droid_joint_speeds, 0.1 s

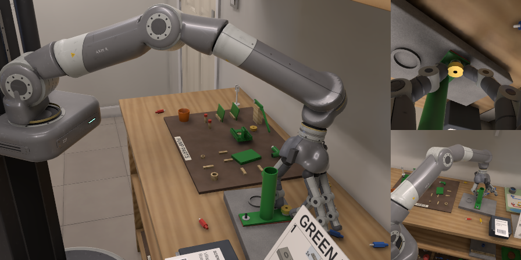R joints -16 63 -19 52 -23 91 3, 745 27 63, -16 -25 -96, 90 -44 -3, 21, tips 0 -24 175, 30 114 166, 0 20 177, -30 115 165. Torso joints 741. Camera 819 -793 675, -31 83 -46, 94 35 0

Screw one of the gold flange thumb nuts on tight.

[0.27, 0.45, -0.25, -0.86, 0.26, 1.04, 1.36, 0.97, 0.000, 0.011, -0.009, 0.000, -0.013, 0.011, 0.000, -0.019, -0.009, 0.000, -0.031, 0.018, 0.001]
